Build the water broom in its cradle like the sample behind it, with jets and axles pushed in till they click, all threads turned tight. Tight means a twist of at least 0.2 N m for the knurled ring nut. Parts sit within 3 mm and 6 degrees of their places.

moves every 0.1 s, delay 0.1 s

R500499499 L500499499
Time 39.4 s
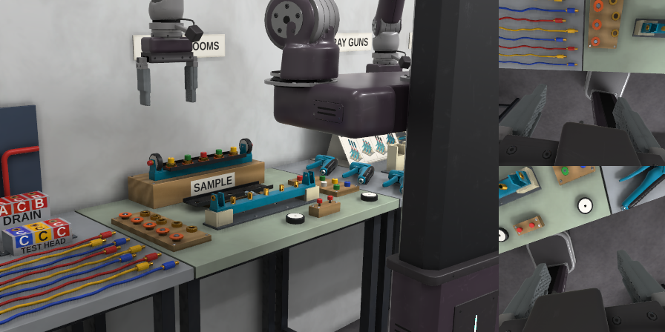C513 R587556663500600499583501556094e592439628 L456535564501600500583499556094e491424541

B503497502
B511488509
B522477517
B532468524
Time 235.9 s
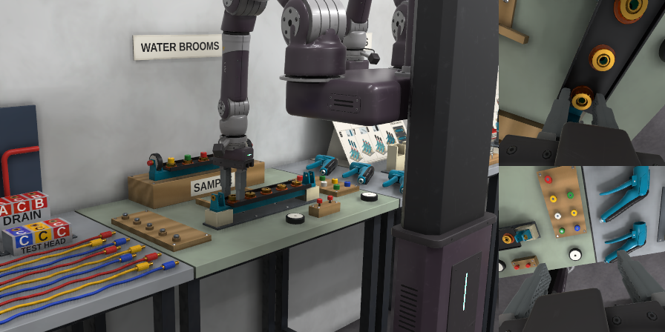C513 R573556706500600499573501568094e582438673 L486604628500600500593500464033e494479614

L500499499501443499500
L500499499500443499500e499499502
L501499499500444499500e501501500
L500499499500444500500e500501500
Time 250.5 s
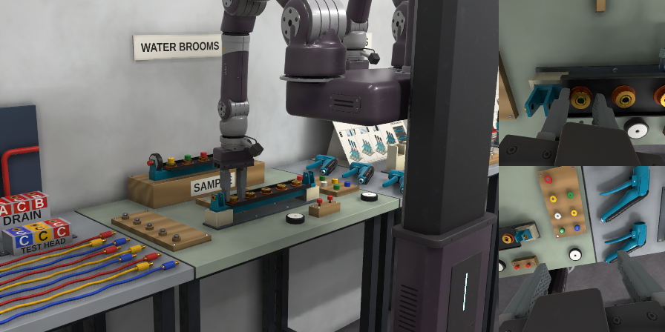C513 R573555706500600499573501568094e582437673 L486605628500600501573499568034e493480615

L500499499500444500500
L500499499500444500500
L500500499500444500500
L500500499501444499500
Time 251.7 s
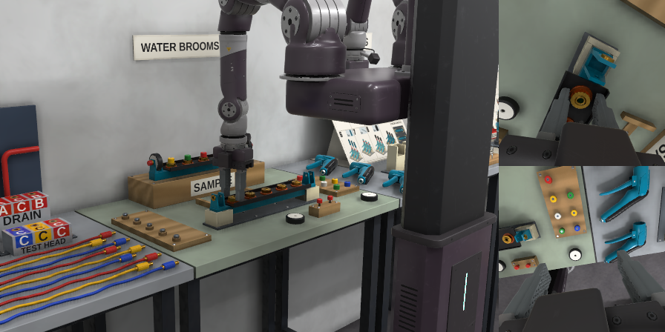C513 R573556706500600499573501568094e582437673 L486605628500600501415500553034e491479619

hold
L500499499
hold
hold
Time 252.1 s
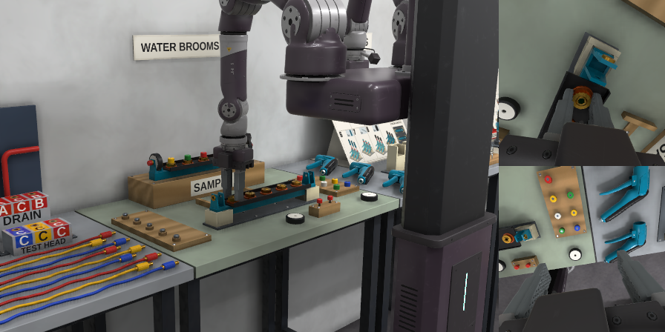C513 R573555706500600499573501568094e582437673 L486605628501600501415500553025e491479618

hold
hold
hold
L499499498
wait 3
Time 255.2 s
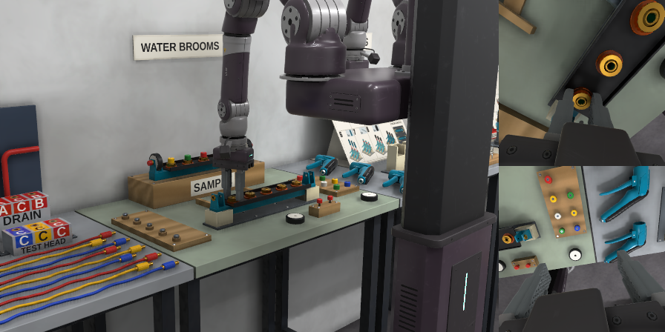C513 R573556706500600499573501568094e582437674 L486605628501600501591500460024e495481612

hold
hold
hold
L500499499500506500500
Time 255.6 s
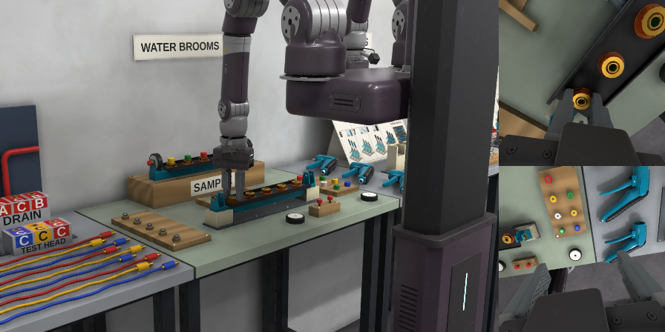C513 R573556706500600499573501568094e582437674 L486605628500600501594500466024e495481613

L500499499500512500500
L500499498500511500500
hold
hold
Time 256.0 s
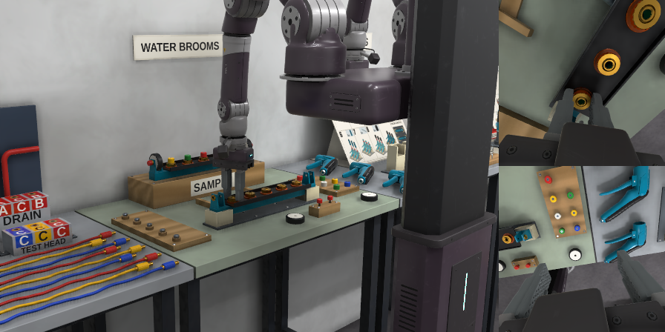C513 R573556706500600499573501568094e582437674 L486605628500600501590500457024e495481612

L500499499500502501510
L500499499500502501509
L500500498500501500500
L500500498
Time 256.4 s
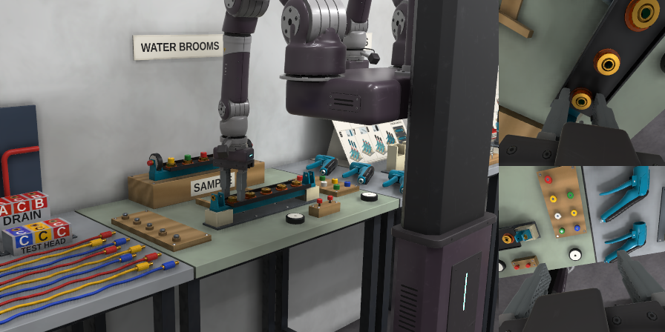C513 R573555706500600499573501568094e582437674 L486605628500600501590500456033e495481613

L500498499
L500490499
L501481499500500500531
L503472498498496500500
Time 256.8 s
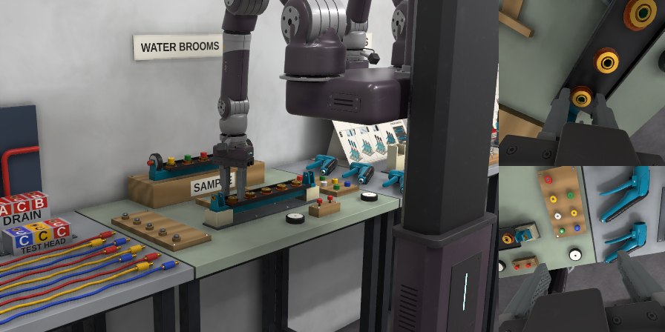C513 R573556706500600499573501568094e582437674 L486601628500600501590500456054e495477612

L506469497495490500500
L510478496490480500500
L514491495485471500500
L517498494482467500500
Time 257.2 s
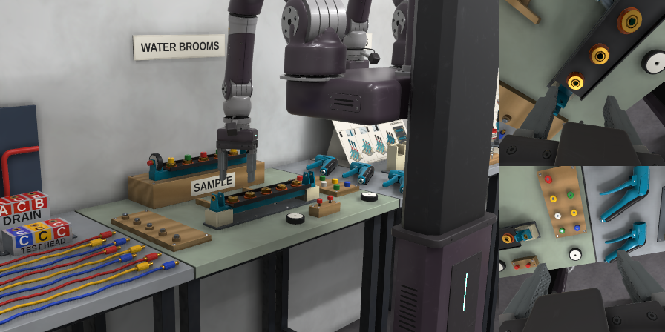C513 R573555706500600499573501568094e582437674 L490592626501599487598497481064e500470613

L518499494481466500500
L517498494482465500500
L518498494484465501500
L519499496492465504500
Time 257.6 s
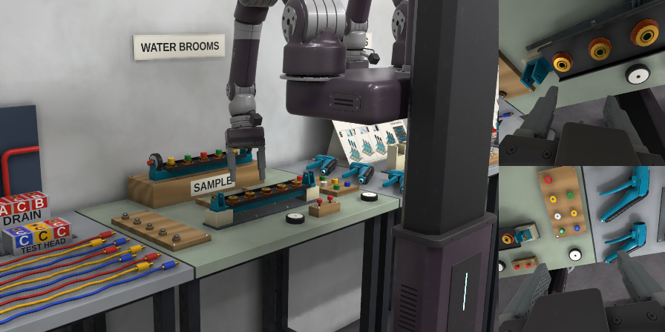C513 R573556706500600499573501568094e582437673 L498592624512593465595499532064e502476618

L520500499501466507500
L519500500507466511500
L518500500509465513500
L517502501511465513500
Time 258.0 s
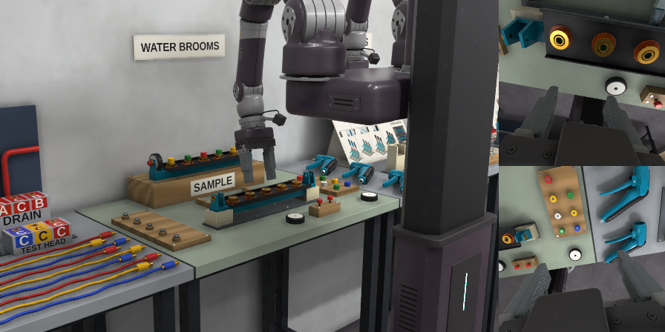C513 R573556706500600499573501568094e582437673 L506592625513597477567508574064e506472616

L517504502511466512500
L517506501509466507500
L517507499507467500500
L517508498505469489500
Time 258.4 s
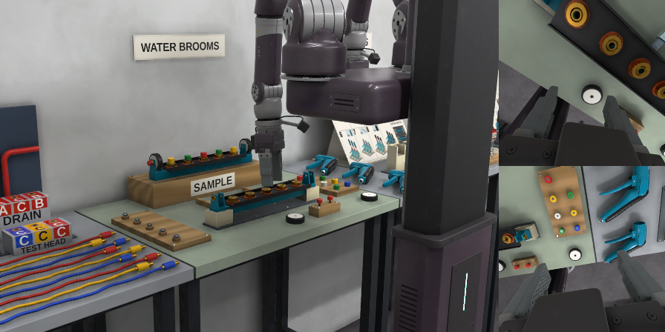C513 R573556706500600499573501568094e582437674 L513595626509599495523503597064e512471614

L518508498505472479500
L520508500507473473500
L520508502508472472500e476527481
Re500501501 L520508503508472472500e474528492
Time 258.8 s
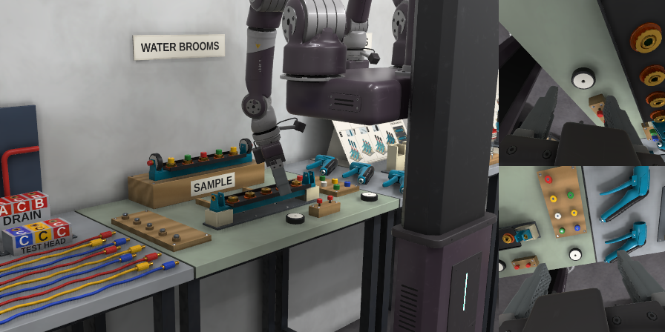C513 R573555705500600499573501568094e582437673 L521599626540591513482495598064e506480602

Re501500501 L519509504507473473500e474532495
Re501500501 L517510504507474475500e478537492
L513511503507477478500
L508513502505486486500
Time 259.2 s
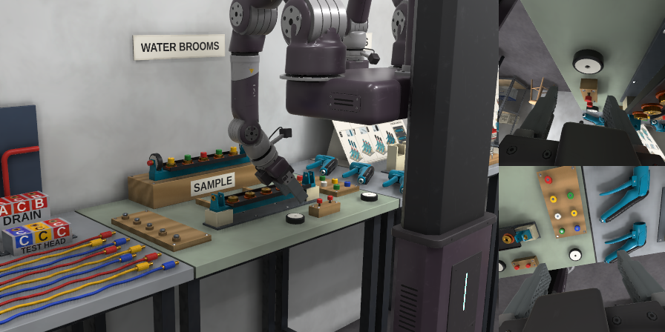C513 R573556706500600499573501568094e582437674 L528603628559571538446500584064e497494599

L505515500
L502510500
hold
hold
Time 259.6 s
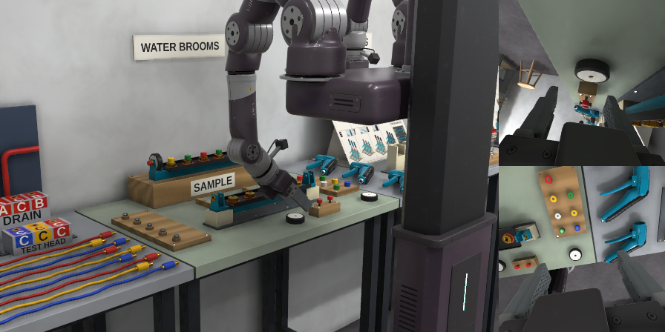C513 R573556706500600499573501568094e582437674 L529608628561567542443501582064e496501599

hold
L499504501
L499510503
L499514503
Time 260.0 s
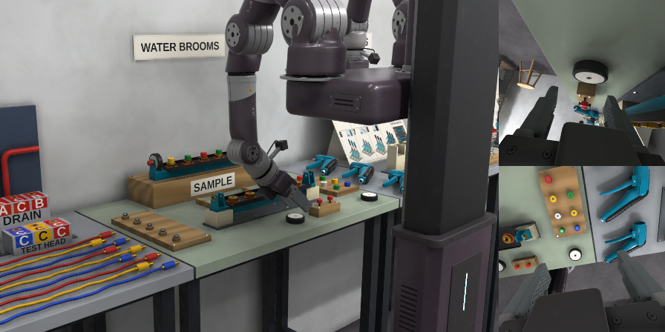C513 R573555706500600499573501568094e582437674 L529610629561567542443501582064e496503599

L499514503
L499513501
L499511499
L500506498
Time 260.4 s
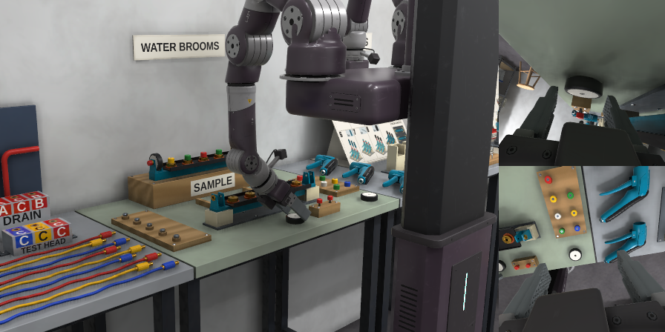C513 R573556706500600499573501568094e582437674 L528616630561567542443501582064e496509600

hold
hold
L500499499500499500460
L500500499500499500460
L500500499501500500460
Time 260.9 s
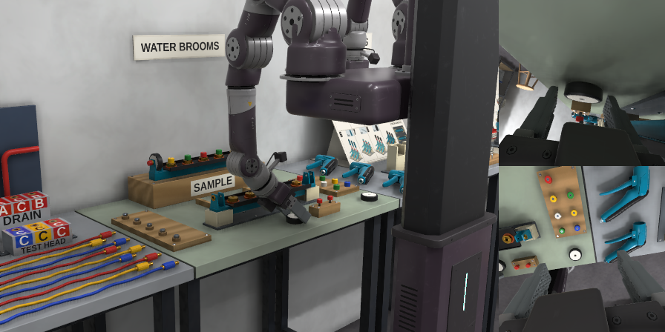C513 R573556706500600499573501568094e582437674 L528616630561567543442501581049e496509599

L500500499501500500490
L500500499500500500490
L500500499500500501490
hold
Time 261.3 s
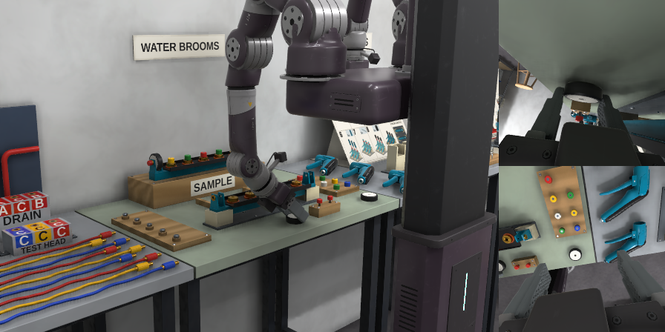C513 R573556706500600499573501568094e582437674 L528616630561567543442500581049e496509599

L500500499500500500500
hold
hold
hold
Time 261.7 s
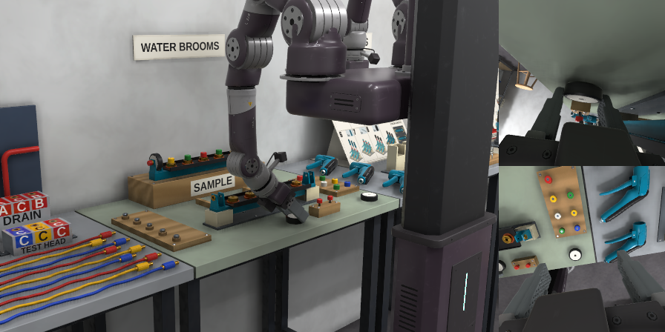C513 R573556706500600499573501568094e582437674 L528616630561567543442500581049e496509599

L500490499
L500480499500501501500
L497469498500504503500
L493464496499509507500
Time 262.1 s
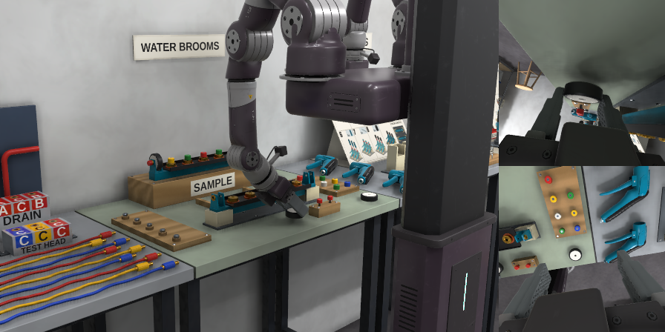C513 R573556706500600499573501568094e582437674 L528609630560568542443499582049e497501599

L486469493497520515500
L480478490495531523500
L474482490494536528500
L472483490493537530500
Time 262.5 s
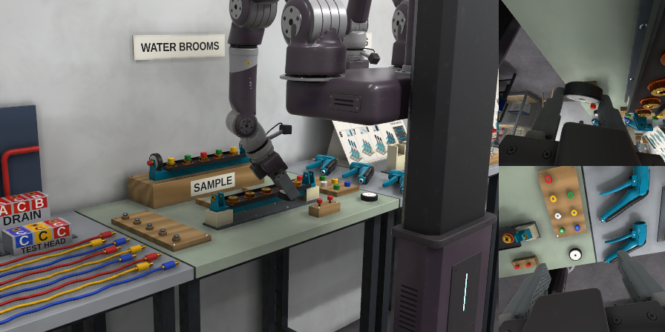C513 R573555706500600499573501568094e582437674 L520599626548586517479493597049e500482603

L471485491493536530500
L472486493495534528500
L480489496498526520500
L488494498500517512500
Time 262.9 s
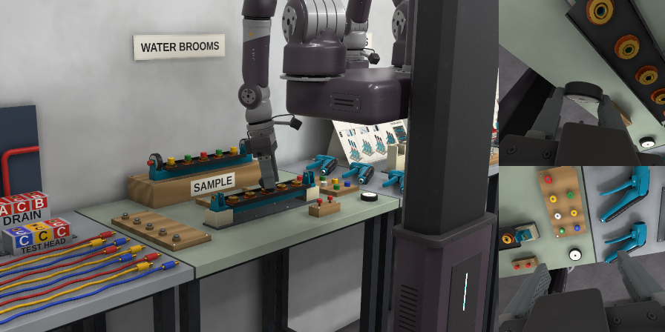C513 R573556706500600499573501568094e582437674 L510593623515599495526501597049e506469612

L491496498500513508500
L491496498501512506500
L492496498501511506500
L493496498501510506500
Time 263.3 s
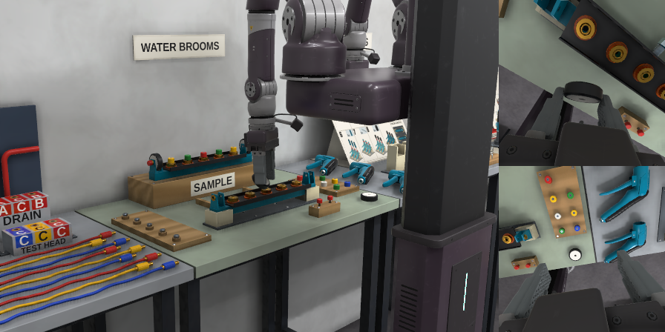C513 R573555706500600499573501568094e582437674 L506592622504600495542503591049e506466618

Re500500499 L493497498501511506500e494496527
Re500501499 L485496496504522508500e491497515
L476495495508534510500
L471494495511541511500
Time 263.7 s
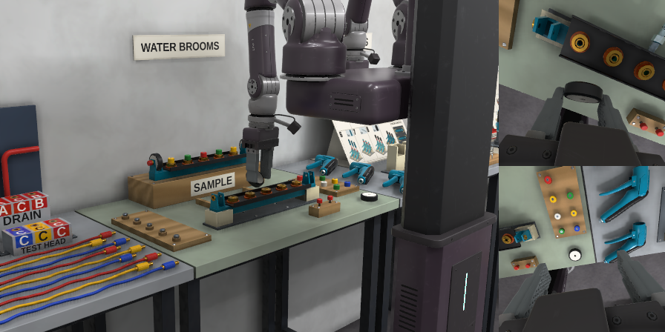C513 R573556706500600499573501568094e582437673 L500591621493600501568504574049e503465624

L470496496511544512500
L471497497512543510500
L472498498514543506500
L478497499516541499500
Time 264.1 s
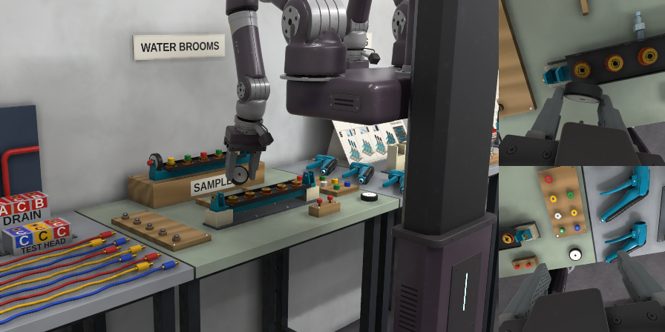C513 R573556706500600499573501568094e582437673 L488590620489596525598506520049e486467616

L484497499518541493500
L487496498517539490500
L488496496516536489500
L488496494515535490500
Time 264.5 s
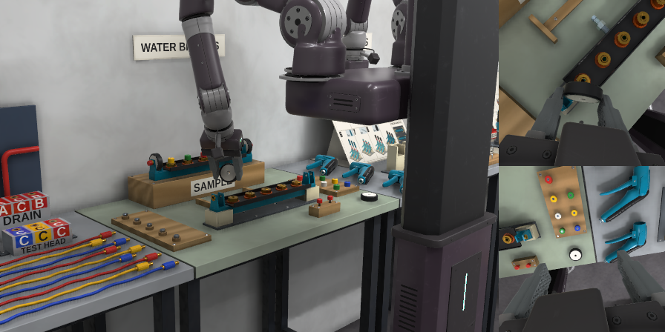C513 R573555705500600499573501568094e582437673 L481589620520587546593496465049e465471596

L488497493515536490500
L489501491512531491500
L493507491507520494500
L497508495503510498500
